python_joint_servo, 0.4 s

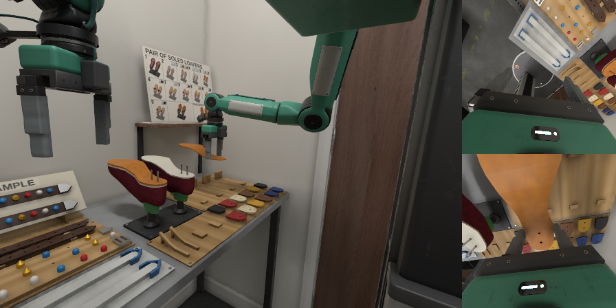R joints 12 30 -14 93 32 -97 13, 525 -373 182, 0 0 -100, 2 -100 0, 61. L joints 47 52 -81 135 -127 89 -69, 340 193 301, 0 0 -100, 50 -86 0, 110. Torso joints 924. Base. Camera -37 343 353, 55 -82 -18, -83 -56 5
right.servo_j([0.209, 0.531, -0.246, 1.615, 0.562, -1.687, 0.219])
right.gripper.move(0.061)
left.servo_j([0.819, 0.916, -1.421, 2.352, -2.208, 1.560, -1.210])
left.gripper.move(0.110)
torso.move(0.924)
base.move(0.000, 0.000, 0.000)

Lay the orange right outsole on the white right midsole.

right.servo_j([0.254, 0.422, -0.336, 1.737, 0.494, -1.823, 0.369])
right.gripper.move(0.050)
